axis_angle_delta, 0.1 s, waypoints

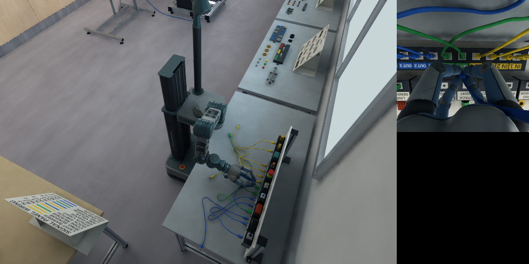R 534 -375 102, 96 1 -27, 18 72 67, 12, tips 0 -17 156, 15 0 156, 0 14 155, -15 0 156. Base. Camera 497 -1027 1385, -25 54 -81, 91 41 -1

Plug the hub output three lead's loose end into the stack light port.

position: -1.9 0.7 4.9; rotation: -0.05 0.95 0.31 5.1; gripper: 0.0; thumb: 0.0 0.2 -0.1; index: -0.5 0.0 -0.2; middle: 0.0 -0.3 -0.1; ring: 0.4 0.0 -0.2
base: -0.1 0.0 0.0
